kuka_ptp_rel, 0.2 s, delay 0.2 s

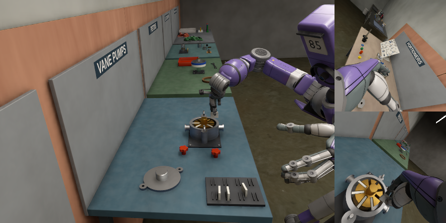R joints 149 46 -118 103 -98 110 -47, 506 -306 148, -5 -4 -100, 9 -100 4, 4, tips 15 38 125, 24 56 125, 6 57 126, -10 42 58. L joints 115 109 -38 141 -111 80 -26, 400 406 397, 95 -20 -22, -14 -95 29, 96, tips 15 12 123, 21 -106 124, 4 -106 125, -13 -107 122. Torso joints 371. Base. Camera 572 873 698, 13 -90 -42, -99 -12 -6

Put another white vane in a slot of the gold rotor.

R: PTP_REL {A1 -0.68, A2 0.34, A3 -0.27, A4 0.00, A5 -0.68, A6 -0.66, A7 0.05}
R: GRIP(0.0)
